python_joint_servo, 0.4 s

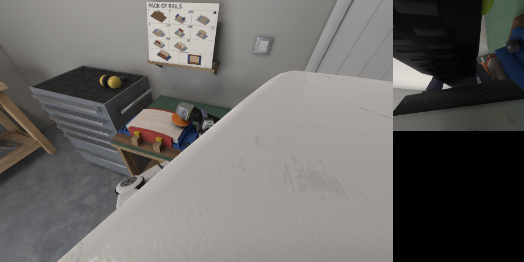R joints 17 62 94 90 36 -70 6, 620 -618 164, 77 -63 12, 23 10 -97, 61. Torso joints 668. Base. Head -52 42. Camera 223 -67 666, 46 -58 -67, -79 -62 0
arm.servo_j([0.297, 1.082, 1.634, 1.566, 0.637, -1.215, 0.113])
arm.gripper.move(0.061)
torso.move(0.668)
base.move(0.000, 0.000, 0.000)
head.move(-0.907, 0.733)

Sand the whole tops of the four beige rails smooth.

arm.servo_j([0.301, 1.083, 1.635, 1.567, 0.650, -1.230, 0.113])
arm.gripper.move(0.051)
